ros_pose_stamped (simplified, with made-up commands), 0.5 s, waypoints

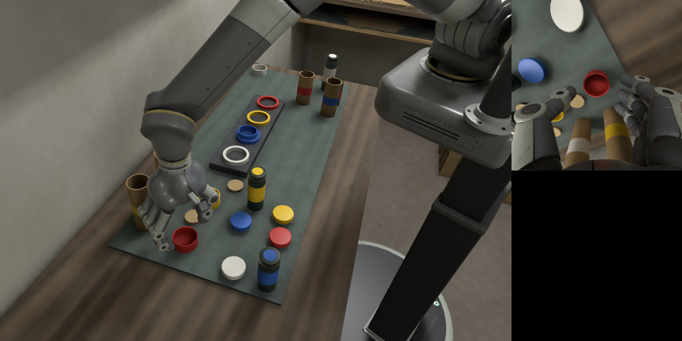R 340 563 75, 0 0 -100, 23 97 0, 73, tips 0 -49 176, 30 47 178, 0 47 178, -30 47 178. Base. Camera -109 875 720, 47 -58 -67, -75 -67 5
pose: {position: {x: 0.3402, y: 0.5632, z: 0.0754}, orientation: {x: 0.118, y: 0.993, z: -0.002, w: 0.002}}
gripper: {position: 0.0731}
thumb: {thumb_x: 0.0000, thumb_y: -0.0491, thumb_z: 0.1757}
index: {index_x: 0.0303, index_y: 0.0472, index_z: 0.1784}
middle: {middle_x: 0.0000, middle_y: 0.0473, middle_z: 0.1780}
ring: {ring_x: -0.0303, ring_y: 0.0472, ring_z: 0.1784}
base: {forward: 0.0000, left: 0.0000, turn_left: 0.000}

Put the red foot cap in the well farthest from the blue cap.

pose: {position: {x: 0.3393, y: 0.5636, z: 0.0654}, orientation: {x: 0.118, y: 0.993, z: 0.001, w: 0.003}}
gripper: {position: 0.0729}
index: {index_x: 0.0303, index_y: 0.0471, index_z: 0.1785}
middle: {middle_x: 0.0000, middle_y: 0.0476, middle_z: 0.1776}
ring: {ring_x: -0.0303, ring_y: 0.0471, ring_z: 0.1785}
base: {forward: 0.0002, left: 0.0000, turn_left: -0.001}
